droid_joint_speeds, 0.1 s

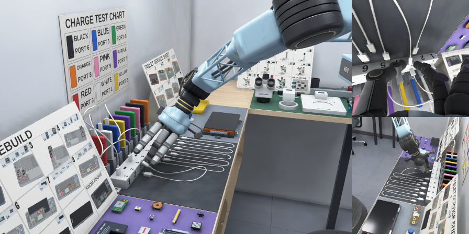R joints -46 82 -60 111 -47 -65 17, 789 70 59, 52 26 -81, 8 93 35, 17, tips 0 -22 175, 30 125 157, 0 18 178, -30 125 157. Torso joints 599. Base. Camera 640 1054 574, 7 -93 -36, -100 -8 1

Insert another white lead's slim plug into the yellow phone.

[0.24, 0.01, 0.11, -0.02, 0.13, -0.43, -0.26, 0.96, 0.000, -0.071, 0.028, 0.000, 0.055, -0.052, 0.000, 0.148, 0.060, 0.000, 0.059, -0.059, 0.000, 0.000, 0.000, 0.00]
